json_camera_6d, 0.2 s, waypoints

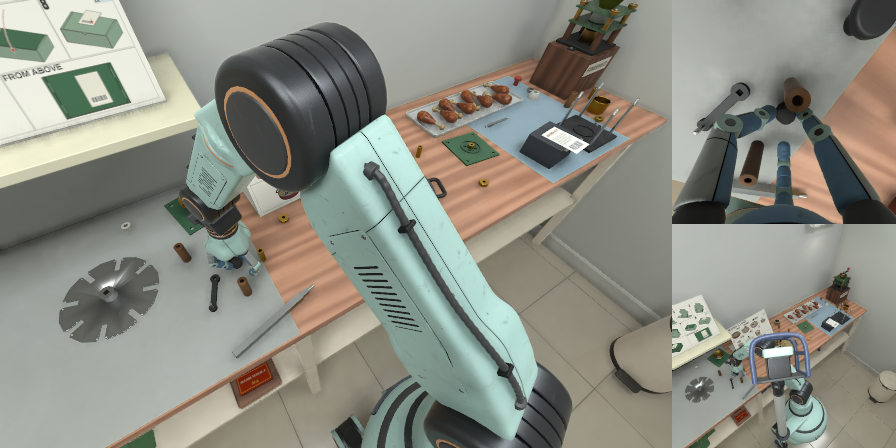R -239 90 739, -9 55 83, 86 -38 35, 41, tips 0 -19 149, 15 16 156, -39 22 147. Base. Head -32 52. Camera 670, 0 -62 -79
{"arm": {"position": [-0.239, 0.090, 0.739], "rotation": [-0.508, -0.742, 0.437, 0.856, -0.383, 0.346], "gripper": 0.041, "thumb": [0.000, -0.019, 0.149], "index": [0.015, 0.016, 0.156], "middle": [-0.039, 0.022, 0.147]}, "base": [0.000, 0.000, 0.000], "head": [-0.558, 0.907]}

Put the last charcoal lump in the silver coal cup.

{"arm": {"position": [-0.199, 0.043, 0.712], "rotation": [-0.653, -0.659, 0.373, 0.751, -0.499, 0.433], "gripper": 0.039, "thumb": [0.000, -0.016, 0.149], "index": [0.015, 0.015, 0.156], "middle": [-0.039, 0.023, 0.147]}, "base": [0.000, 0.000, 0.000], "head": [-0.557, 0.906]}
